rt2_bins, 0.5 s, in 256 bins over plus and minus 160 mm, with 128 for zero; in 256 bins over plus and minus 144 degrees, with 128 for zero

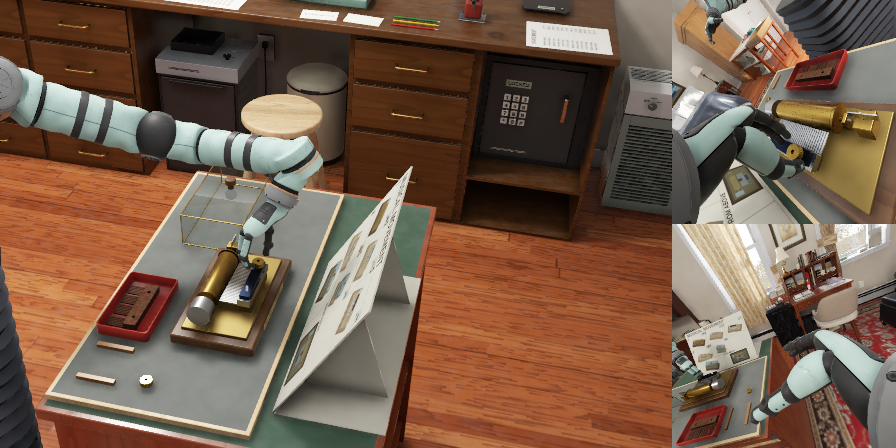R 412 -136 1079, -5 91 -41, 99 0 -10, 81, tips 13 -10 103, 18 89 104, 3 90 105. L 489 463 908, 0 0 -100, 9 100 0, 33, tips 13 -17 104, 18 -62 105, 4 -62 105. Base. Camera 1328 -485 1894, -46 67 -58, 81 59 4

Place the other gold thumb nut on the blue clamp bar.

0 128 128 128 128 128 128 0 128 128 128 128 128 128 128 128 128 129 63 149 128 128 153 150 128 128 128 128 128 128 128 128 128 128 128 128
